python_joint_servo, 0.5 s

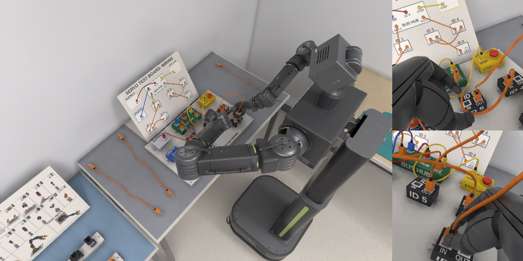R joints 63 45 -110 122 3 -56 120, 414 -61 863, 3 41 -91, 100 -3 2, 2, tips 14 29 105, 13 49 105, 6 38 53, -8 36 47, -18 35 43. L joints 83 49 -113 126 25 -49 115, 449 66 951, -2 -46 -89, -100 0 2, 18, tips 13 -18 104, 13 -61 105, 5 -36 62, -8 -34 56, -18 -33 50. Torso joints 789. Base. Camera -21 725 2067, 37 -40 -84, -75 -66 -2
right.servo_j([1.107, 0.790, -1.920, 2.137, 0.059, -0.977, 2.096])
right.gripper.move(0.002)
right.move_thumb(0.014, 0.029, 0.105)
right.move_index(0.013, 0.049, 0.105)
right.move_middle(0.006, 0.038, 0.053)
right.move_ring(-0.008, 0.036, 0.047)
right.move_little(-0.018, 0.035, 0.043)
left.servo_j([1.453, 0.848, -1.967, 2.205, 0.428, -0.858, 2.010])
left.gripper.move(0.018)
left.move_thumb(0.013, -0.018, 0.104)
left.move_index(0.013, -0.061, 0.105)
left.move_middle(0.005, -0.036, 0.062)
left.move_ring(-0.008, -0.034, 0.056)
left.move_little(-0.018, -0.033, 0.050)
torso.move(0.789)
base.move(0.000, 0.000, 0.000)

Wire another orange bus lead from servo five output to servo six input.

right.servo_j([1.095, 0.785, -1.920, 2.124, 0.049, -0.973, 2.099])
right.gripper.move(0.000)
right.move_thumb(0.015, 0.044, 0.100)
right.move_index(0.015, 0.036, 0.100)
right.move_ring(-0.009, 0.036, 0.047)
right.move_little(-0.018, 0.035, 0.042)
left.servo_j([1.453, 0.848, -1.967, 2.204, 0.429, -0.857, 2.009])
left.move_thumb(0.013, -0.017, 0.104)
left.move_little(-0.017, -0.033, 0.049)
